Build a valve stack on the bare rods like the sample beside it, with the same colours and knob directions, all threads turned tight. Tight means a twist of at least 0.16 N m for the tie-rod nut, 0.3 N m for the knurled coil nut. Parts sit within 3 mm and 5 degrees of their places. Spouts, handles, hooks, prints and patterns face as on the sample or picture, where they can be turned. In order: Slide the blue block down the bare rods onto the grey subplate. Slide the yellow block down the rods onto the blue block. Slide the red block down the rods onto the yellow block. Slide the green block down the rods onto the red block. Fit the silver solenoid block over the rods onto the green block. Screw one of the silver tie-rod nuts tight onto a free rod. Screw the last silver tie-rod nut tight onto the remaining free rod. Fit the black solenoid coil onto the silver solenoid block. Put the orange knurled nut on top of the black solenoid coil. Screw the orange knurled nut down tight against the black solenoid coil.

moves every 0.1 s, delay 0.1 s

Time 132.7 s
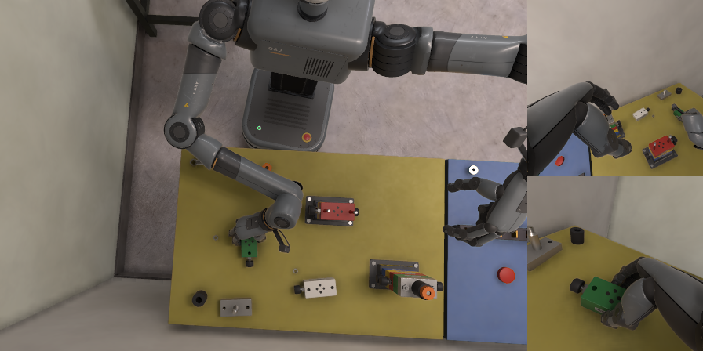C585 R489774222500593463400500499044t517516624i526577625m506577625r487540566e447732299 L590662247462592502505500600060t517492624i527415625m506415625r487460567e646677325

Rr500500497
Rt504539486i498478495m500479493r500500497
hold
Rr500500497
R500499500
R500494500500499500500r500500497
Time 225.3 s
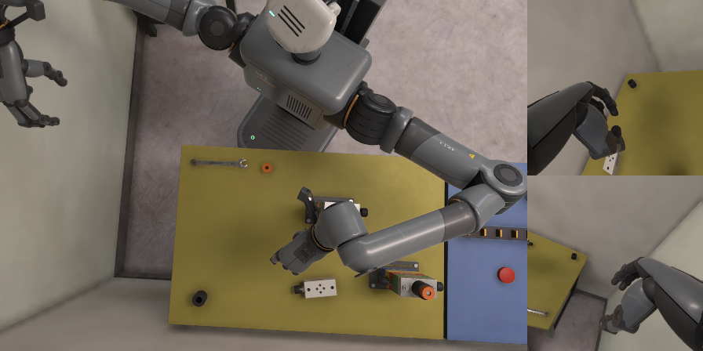C585 R400662299517598495476500403061t517508624i527585625m506586624r487540566e407686379 L517712223500600500567500574008t518471608i525437610m506456575r487460566e620679258

hold
hold
hold
Lt499501502i500497503m500500502
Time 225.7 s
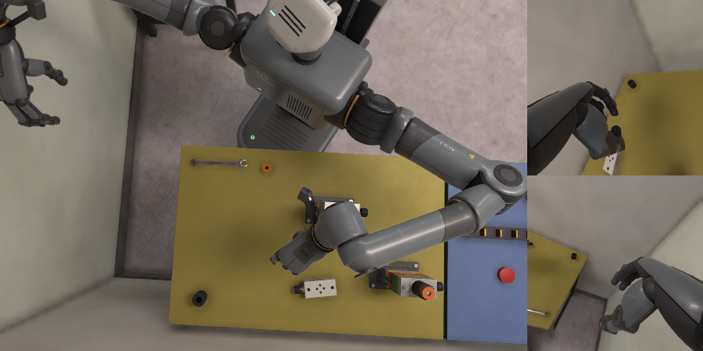C585 R400662299517598495476500403061t517508624i527585625m506586624r487540566e407686379 L517712223500600500567500574008t518471608i525437610m506456575r487460566e620679257

Lt499509509i501487511m500498515
Lt499523515i502471515m500484535
Lt500534512i503467510m500453544
Lt501529505i502475502m500442531
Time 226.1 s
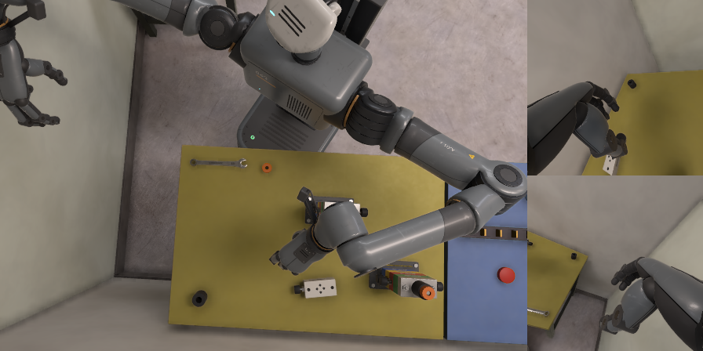C585 R400662299517598495476500403061t517508624i527585625m506586624r487540566e407686379 L517712223500600500567500574039t516487621i527414624m506448603r487460566e620679257

Lt501518499i501488499m500459512
Lt500509498i501493499m500478501
hold
hold
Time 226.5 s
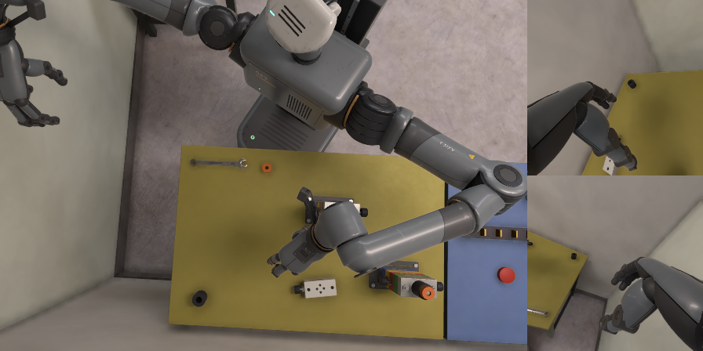C585 R400662299517598495476500403061t517508624i527585625m506586624r487540566e407686379 L517712223500600500567500574096t517512622i529395624m506395625r487460566e620679257

hold
L496497497500498501500t500499500i500501500m500501500
L490495493501495501500t500494502i499507501m500507500
L480497486502492502500t500488502i499511501m500512500
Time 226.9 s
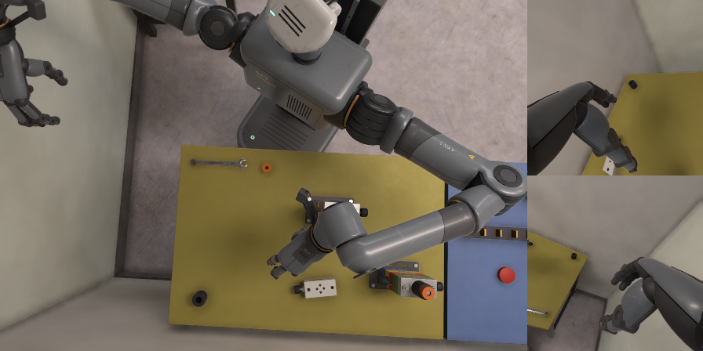C585 R400662299517598495476500403061t517508624i527585625m506586624r487540566e407686379 L516711222499600500566501575096t517512622i529398625m506394625r487460566e619679257

L471501479503488503500t500484501i499509499m500512500
L465506475503485504500t500487500m500512500
L461511472502484505500t500491500i500505499m500512500
L460514471502483505500t500495500m500510500e457479482
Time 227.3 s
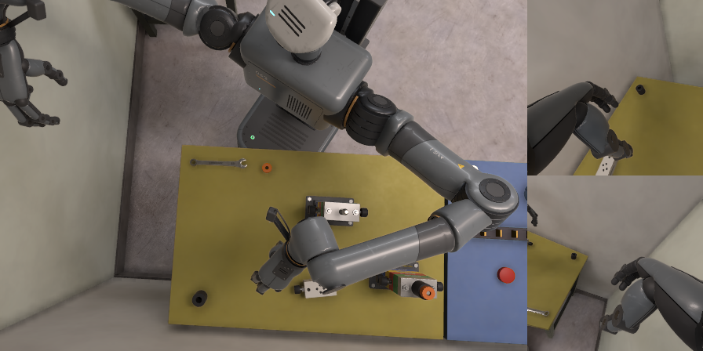C585 R400662299517598495476500403061t517508624i527585625m506586624r487540566e407686379 L503712213494600504550499586069t517495624i528410625m506410625r487460566e608670250

L460516472502483506500t500494500i500505500m500505500
L461517472501483506500t500496500i500504500m500503500
L462520472501483506500i500504500m500501500
L463522473500482506500t500494500i500503500m500505499
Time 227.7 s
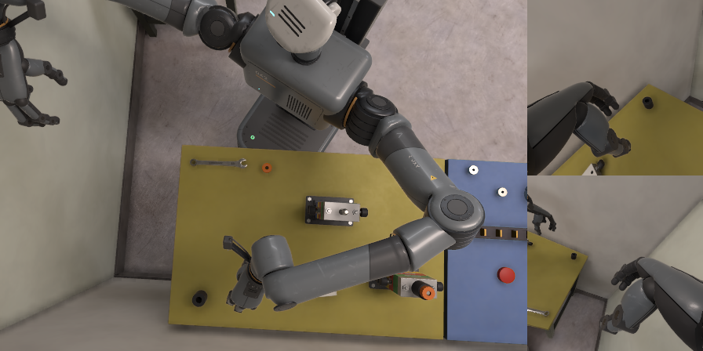C585 R400662299517598495476500403061t517508624i527585625m506586624r487540566e407686379 L485719200485599505527499596057t517490624i527415625m506417625r487460566e588663242

L463524474500482507500t500499500m500501500
L464526475500483507500t500494500i500503500m500503500e452504491
L466529476499483506500t500502500i500501500m500498501
L468532477498482506500m500498500
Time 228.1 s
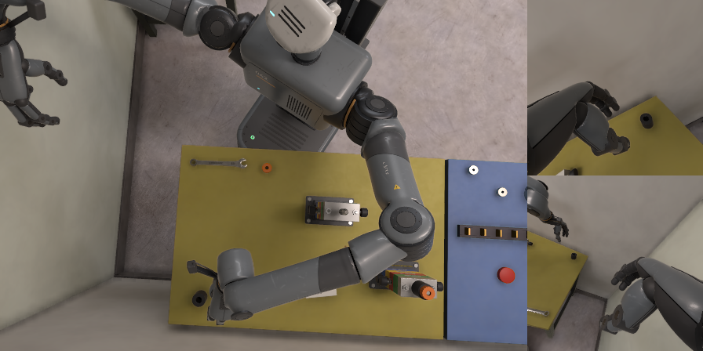C585 R400662299517598495476500403061t517508624i527585625m506586624r487540566e407686379 L468730189476597501501499600049t517485624i527419625m506420625r487460566e567664236

L470536478498482507500i500499500
L474540481499483507500
L479542485498483506500
L485540489498484505500
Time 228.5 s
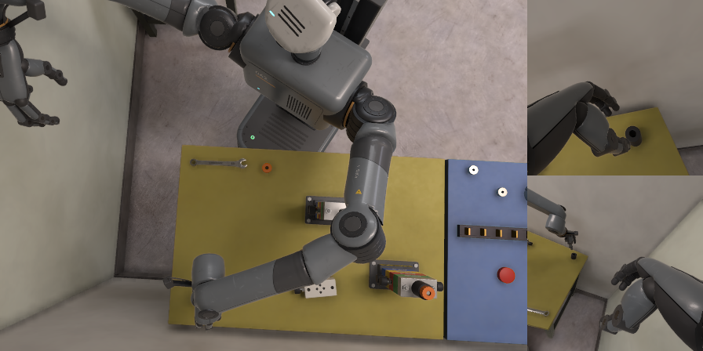C585 R400662299517598495476500403061t517508624i527585625m506586624r487540566e407686379 L456747180468594492475499597054t517488624i527418625m506418625r487460566e547672234

L491535494498487505500
L496526497498491503500
L499516498498494502500
L501506499
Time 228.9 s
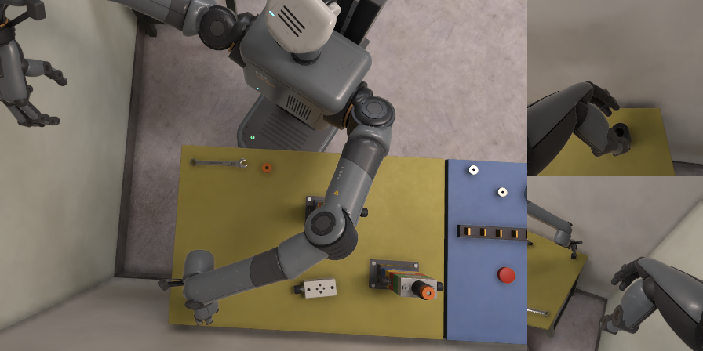C585 R400662299517598495476500403061t517508624i527585625m506586624r487540566e407686379 L452760177465592484459500591054t517488624i527418625m506418625r487460566e536681234

hold
hold
L500500500
L500501500
L500506501
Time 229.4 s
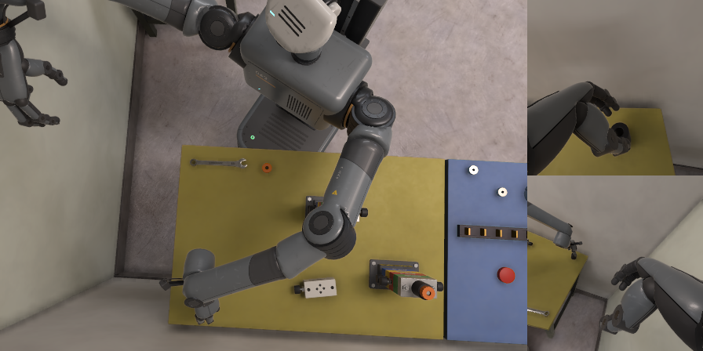C585 R400662299517598495476500403061t517508624i527585625m506586624r487540566e407686379 L452761177464592483457500590054t517488624i527418625m506418625r487460566e535682234

L501512501t500498500i500502500m500502500
L501516501t500495500
L501517500t500498500
L501516500t500496500i500502500m500502500
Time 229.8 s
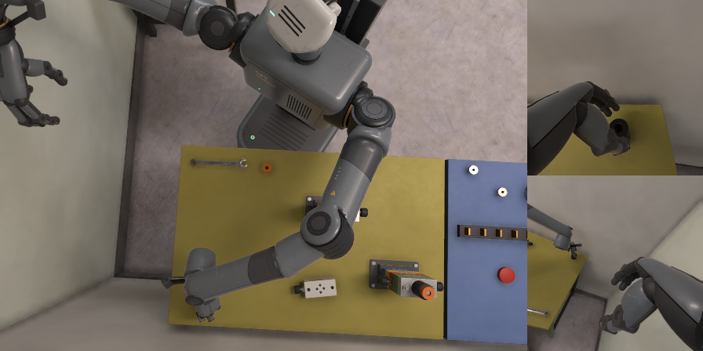C585 R400662299517598495476500403061t517508624i527585625m506586624r487540566e407686379 L452765177464592483457500590051t517487624i527419625m506419625r487460566e534684234

L500512500t500488498i499507499m500507499r500499498
L500507500t500498500i500502500m500502500r500500501
L501504500t500503500r500500501
hold
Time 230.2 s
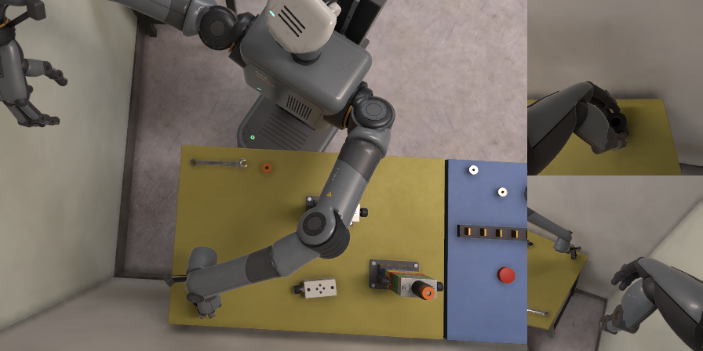C585 R400662299517598495476500403061t517508624i527585625m506586624r487540566e407686379 L452771177464592483457500590038t517479623i526424624m506424624r487460565e533687234

Li500499500
L500500501t500497500i500503500m500503500
Lt500491500i499509500m500509500
Lt500488500i499512500m500512500
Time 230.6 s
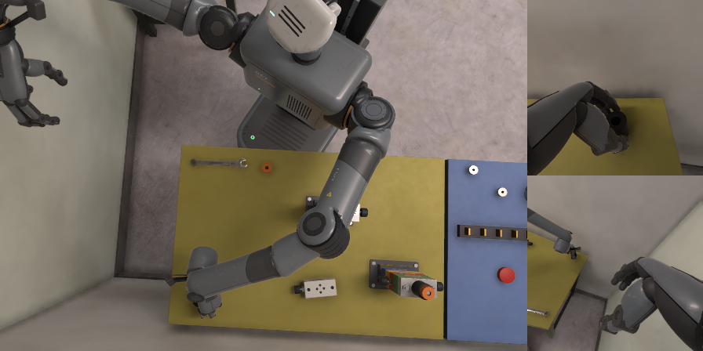C585 R400662299517598495476500403061t517508624i527585625m506586624r487540566e407686379 L452771177464592483457500590044t517484624i526423625m506423625r487460567e533687234

Lt500489500i499512500m500499500
Lt500495499i500502499m500501499
Lt501485496i500505498m500506497r500500498
Lt503478493i499510496m500512496r500500497
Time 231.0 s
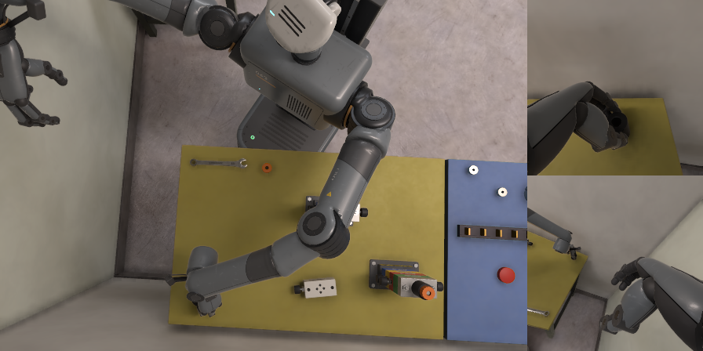C585 R400662299517598495476500403061t517508624i527585625m506586624r487540566e407686379 L452771177464592483457500590034t516479624i526429626m506427625r487460567e533687234

Lt502483495i499509497m500509497r500500497
Lt502481495i499511497m500511497r500500497
Li499511498r500500497
Lt502480495r500500497
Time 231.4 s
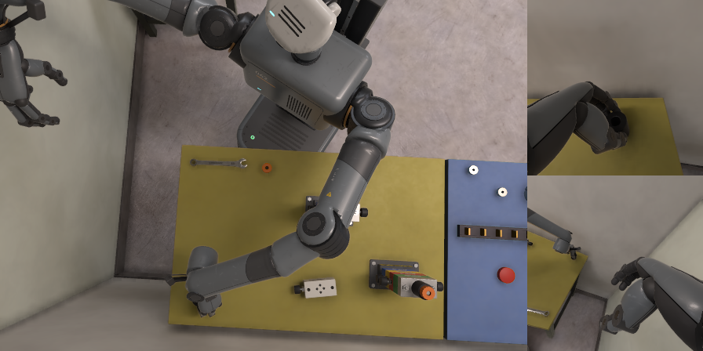C585 R400662299517598495476500403061t517508624i527585625m506586624r487540566e407686379 L452772177464592483457500590032t517478623i526429624m506428624r487460563e532687234

Li499511498r500500497
Lt502479495i499512497m500511497r500500497
hold
Lt503478494r500499498
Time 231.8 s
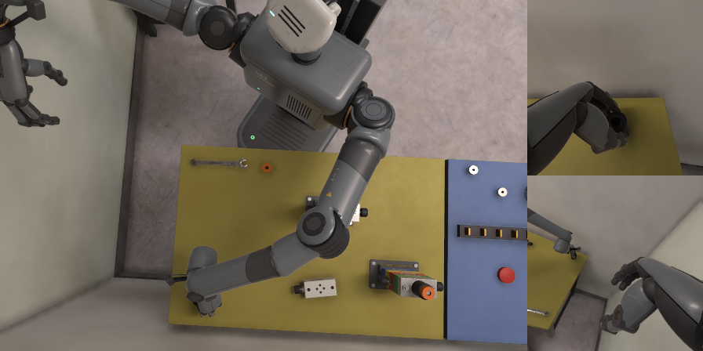C585 R400662299517598495476500403061t517508624i527585625m506586624r487540566e407686379 L452772177464592483457500590032t517478623i526429625m506428624r487460559e532687234

L500499500t503477494m500511497
L501498500t503476494m500512497r500499499
Li499512497r500499499
Lt503475493i499513497m500512496r500498499
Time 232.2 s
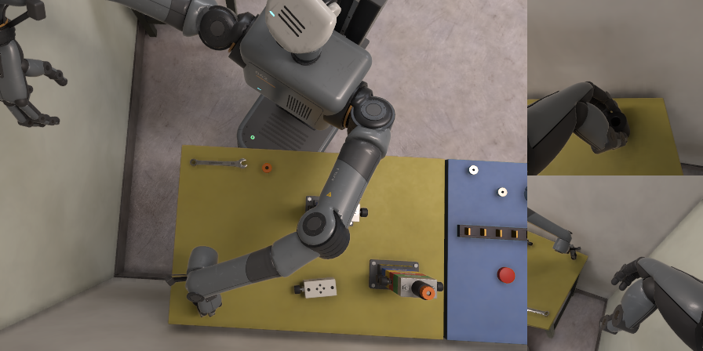C585 R400662299517598495476500403061t517508624i527585625m506586624r487540566e407686379 L452771177464592483457500590032t517478623i526429625m506429625r487459557e533687234

hold
Lm500513496
L500496500t503474493i499514497
L500490500t503474492
L501479500
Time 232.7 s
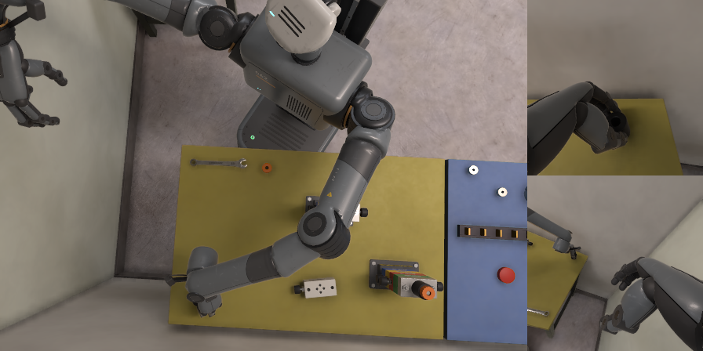C585 R400662299517598495476500403061t517508624i527585625m506586624r487540566e407686379 L452770177464592483457500590032t517478623i526430625m506429625r486457556e533687234

L502468501e507480503
L503459502
L505453503
L507451505
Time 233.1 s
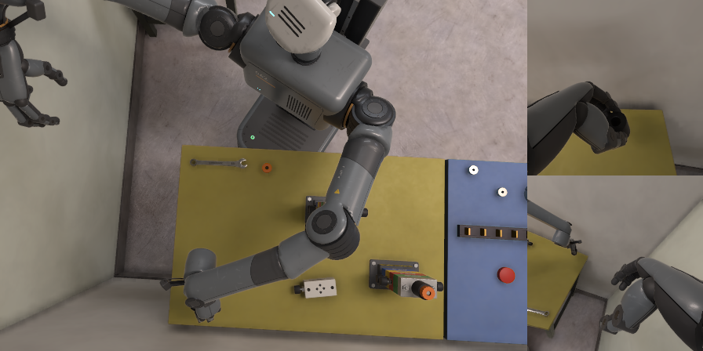C585 R400662299517598495476500403061t517508624i527585625m506586624r487540566e407686379 L453756177464592483457500590032t517477623i526429625m506429625r486457556e536679235

L511452507
L513452509
L515453510
L518455512
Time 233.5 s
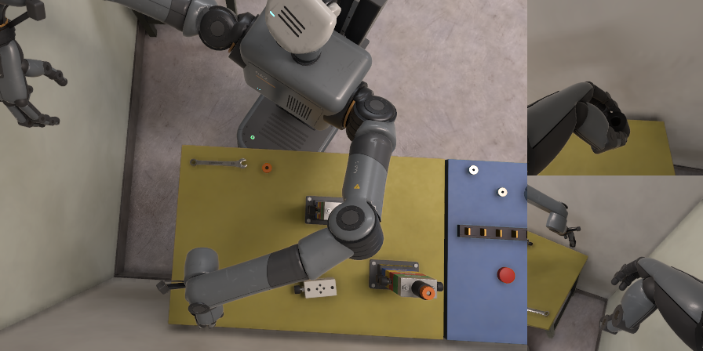C585 R400662299517598495476500403061t517508624i527585625m506586624r487540566e407686379 L458735181464592483457500590032t517477623i526429625m506429625r486457556e545668237

L521457513
L524459515
L527461517e531481510
L529464519e533483511
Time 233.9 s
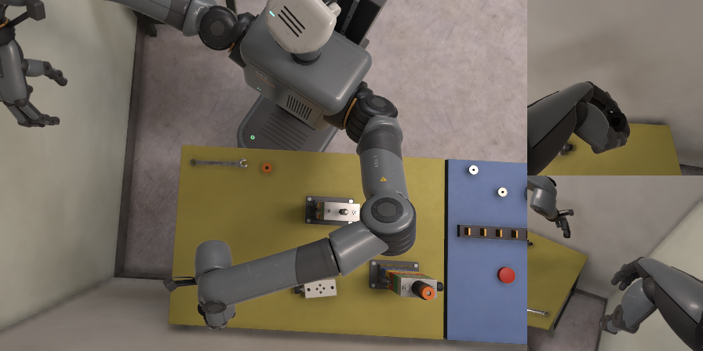C585 R400662299517598495476500403061t517508624i527585625m506586624r487540566e407686379 L468716187464592483457500591032t517477623i526429625m506429625r486457556e557659240

L531467520e535487511
L533470521e536491512
L535473522e538494512
L537476524e539498512
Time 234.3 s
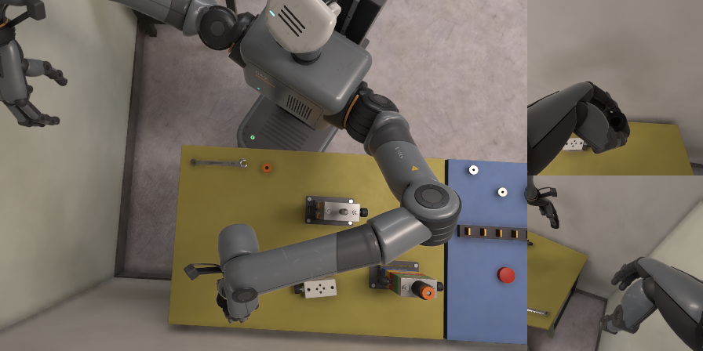C585 R400662299517598495476500403061t517508624i527585625m506586624r487540566e407686379 L482702196464592483458500591032t517477623i526429625m506429625r486457556e573653245

L538480525501500500500e540502512
L537486524
L533493522
L524500516
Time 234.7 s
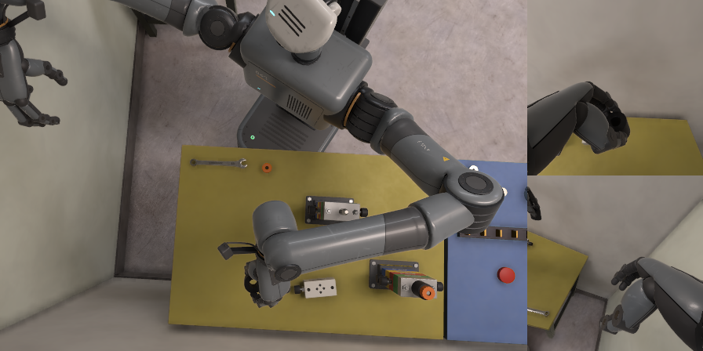C585 R400662299517598495476500403061t517508624i527585625m506586624r487540566e407686379 L498695207463591483458500591032t517477623i526429625m506429625r486457556e590654250

L514506509
L506506504
L502503501
hold
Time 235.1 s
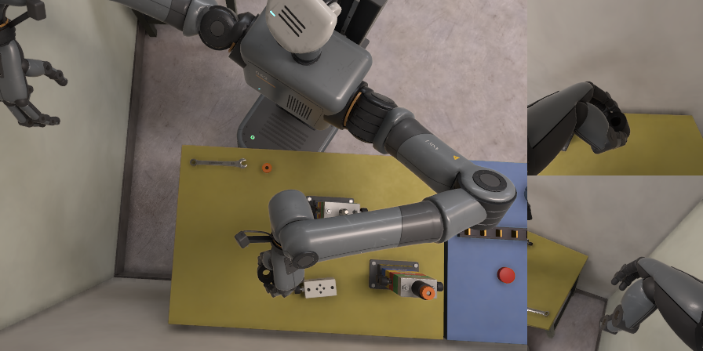C585 R400662299517598495476500403061t517508624i527585625m506586624r487540566e407686379 L503697211463592483458500591032t517477623i526429625m506429625r486457556e598657251

hold
hold
B496500504
B486500515
B472499530
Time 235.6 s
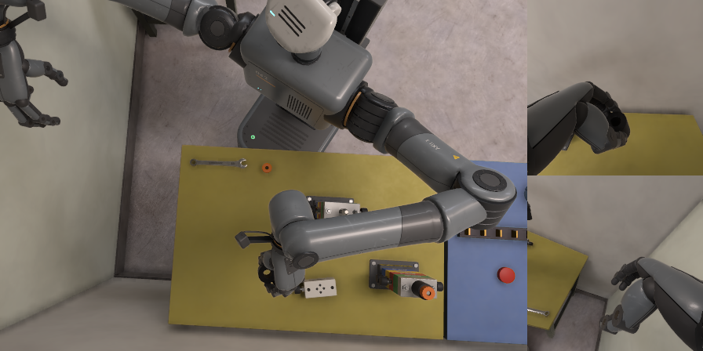C585 R401663299517598496476500403061t517508624i527585625m506586624r487540566e408686380 L504697211464592484457499590032t517477623i526429625m506429625r486457556e598657252

L505497504 B458498546
R507496504 B448497555
L505497504 B444497559
B444497558
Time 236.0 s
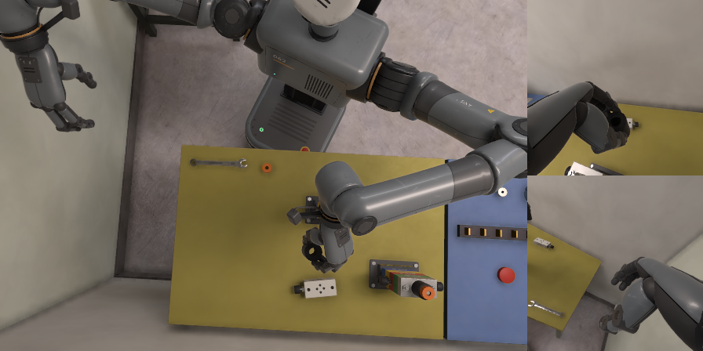C585 R419662298517598498490500400061t517508624i527585625m506586624r487540566e413686378 L534697225466592479445499583032t517477623i526429625m506429625r486457556e618657275

B448497553
B456498544
R498501499 B468499531
B483499516
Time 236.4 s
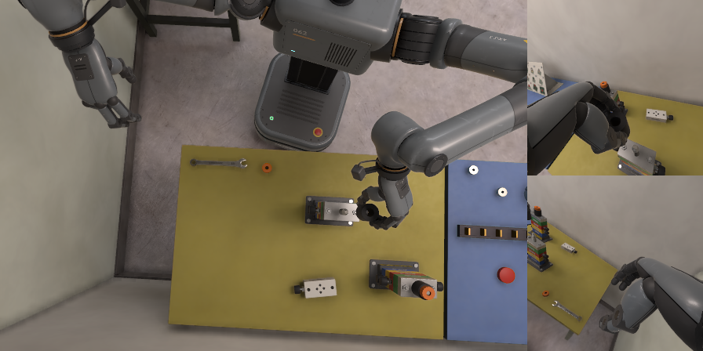C585 R438662300517598500506499400061t517508624i527585625m506586624r487540566e420686378 L563696247470592473433499574032t517477623i526429625m506429625r486457556e640658310

R496502497 L496501496t504474493i499514496m500514495
L496502495
hold
hold
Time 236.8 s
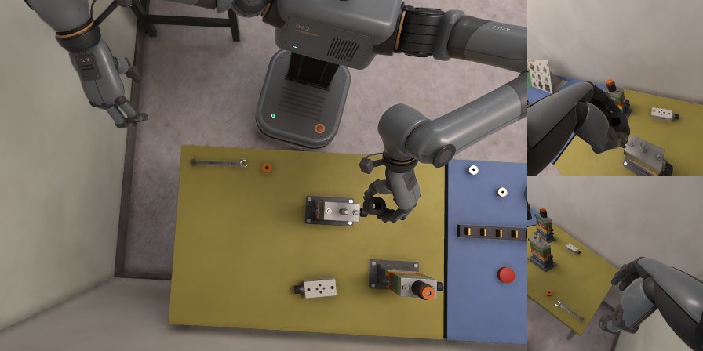C585 R439663300518598501507500400061t517508624i527585625m506586624r487540566e422686379 L565697248471592473432499573032t517478624i526430625m506429625r486457556e643657317

hold
hold
hold
hold
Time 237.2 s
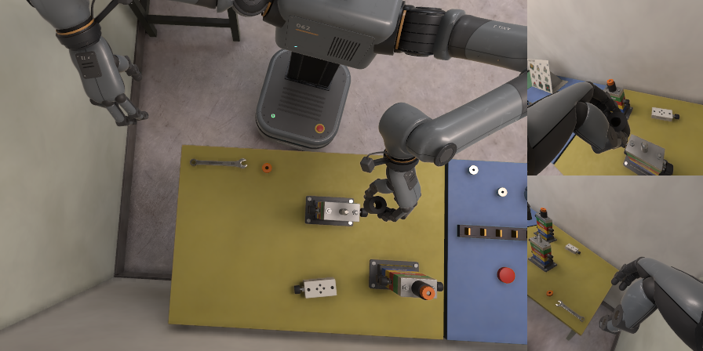C585 R440662301518598501507499400061t517508624i527585625m506586624r487540566e422686379 L565697249470592473432499573032t517478624i526430625m506429625r486457556e643657317

L497499499500502500500 B500500500
L494498498500504500500
L488502496500507500500
L483507494500509500500
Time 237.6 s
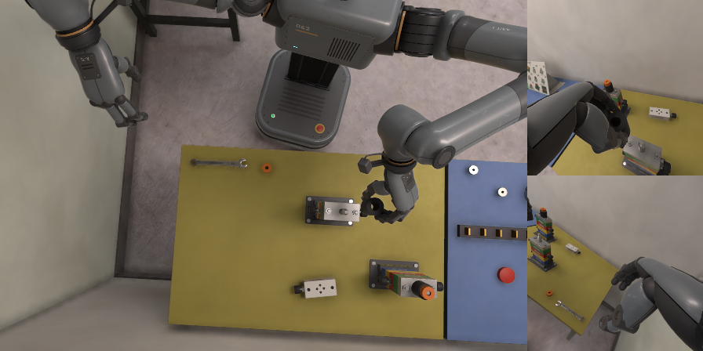C585 R440662301518598501507500400061t517508624i527585625m506586624r487540566e422686379 L563697248470592474435499576032t517478624i526430625m506429625r486457556e642657316

L481513493500511500500
L482517493500512500500
L487519495500511500500
L492518497499510500500
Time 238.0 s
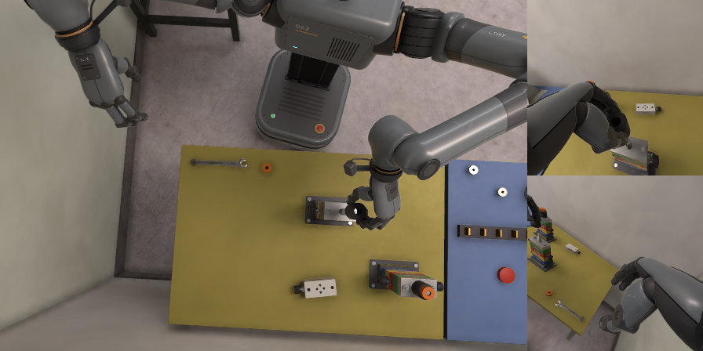C585 R439662300518598501507500400061t517508624i527585625m506586624r487540566e422686379 L555703245466592480448500585032t517478624i526430625m506429625r486457556e640657313

L496514499499508500500
L498510500500505501500
L500505500
L501503500500501500500
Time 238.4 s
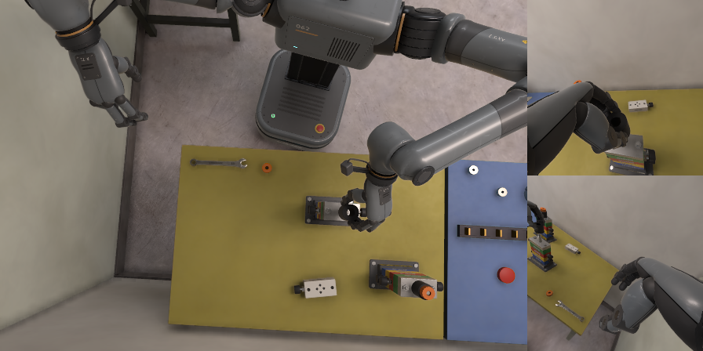C585 R440662301518598501507500400061t517508624i527585625m506586624r487540566e422686379 L553709244464592483457500590032t517478624i526430625m506429625r486457556e641660312

hold
hold
hold
L501500501501500499500
L502501501501500498500
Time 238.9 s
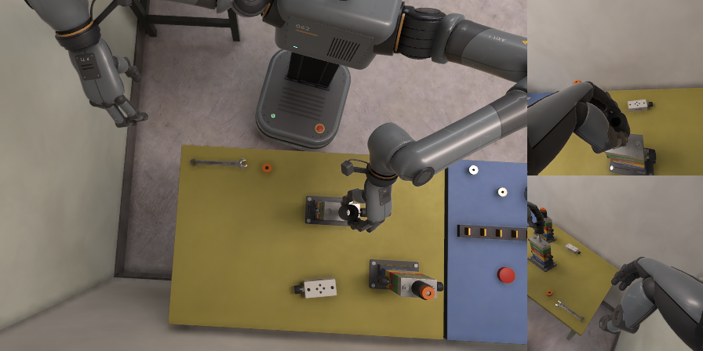C585 R440662301518598501507500400061t517508624i527585625m506586624r487540566e422686379 L554710244464592483457500590032t517478624i526430625m506429625r486457556e641660312

L501505501
L501508501
L501511501
L500512500e498498499
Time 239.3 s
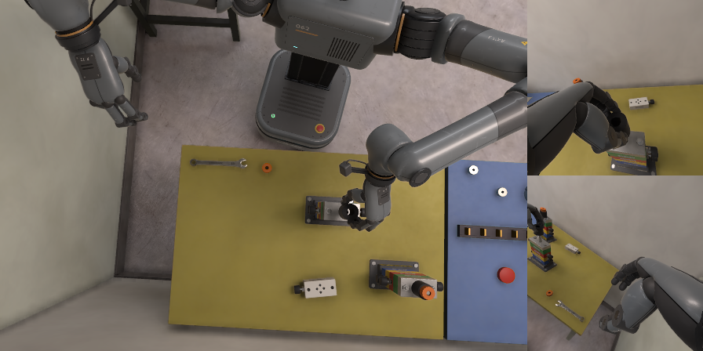C585 R440662301518598501507500400061t517508624i527585625m506586624r487540566e422686379 L554713244466593484457500590032t517478624i526430625m506429625r486457556e641660311

L500516500
L500520501t502473492i499513497
L500521501
L500518500
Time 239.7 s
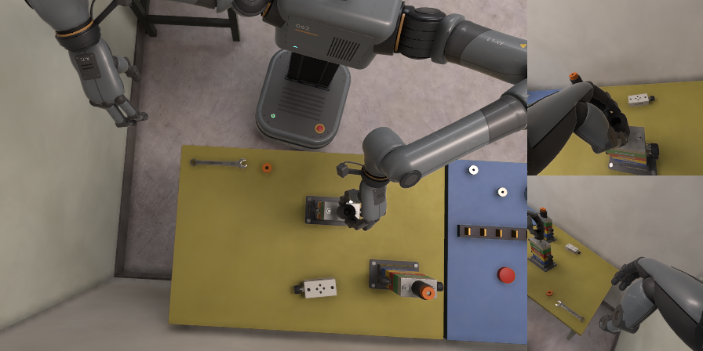C585 R440662301518598501507500400061t517508624i527585625m506586624r487540566e422686379 L554721244466593484457500590032t517478624i526430625m506429625r486457556e640661310

L500512500
L500507501t502480495i499510498m500510497
L500504501t501493499i500503499m500503499
Lt500501500i500499500m500499500
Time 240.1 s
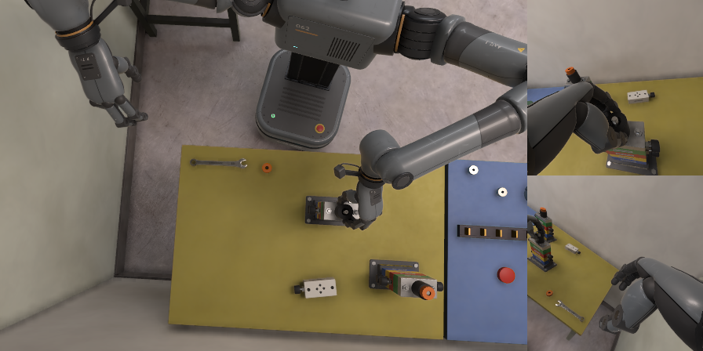C585 R440662301518598501507500400061t517508624i527585625m506586624r487540566e422686379 L554726244466593484457500591032t517478624i526430625m506429625r486457556e640662308

L500500500t500501500i500499500m500499500
Lt500501500i500499500m500499500
Lt500502500i500498500m500498500
Lt500505500i501494500m500495500r500501502
Lt500508500i501492500m500491500r500501505
Lt500506500m500494500r500501505
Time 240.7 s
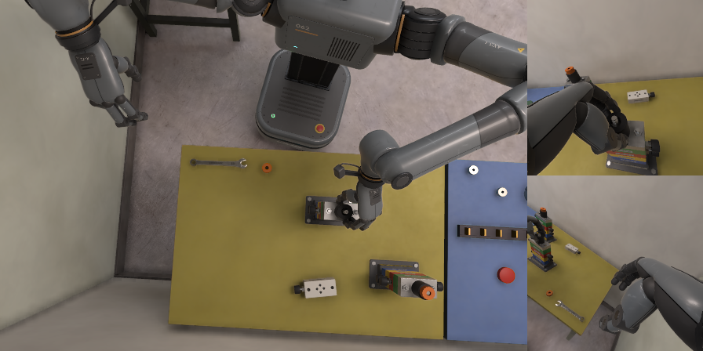C585 R440662301518598501507500400061t517508624i527585625m506586624r487540566e422686379 L554726244466593484457500591040t517482624i526425625m506425625r486457557e639662308

Lr500501505
L500499500r500501505
L500493500t500499500r500501504
L500485500501500499500t500496500i500503500m500503500r500501503
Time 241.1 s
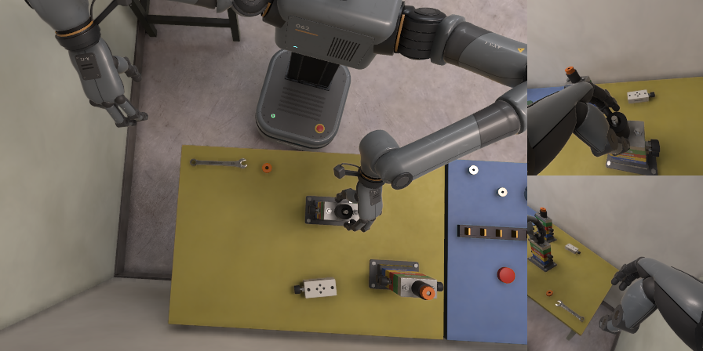C585 R440662301518598501507500400061t517508624i527585625m506586624r487540566e422686379 L554726244466593484457500591052t516488624i527419625m506419625r487459563e639662308

L500473501501501499500t501493499m500503499
L496466503501502498500t500498500m500502500
L482472512501503497500t500493499i500504499m500504499e486486501
L466485523502505496500t500501500i500501500m500501500e474480496
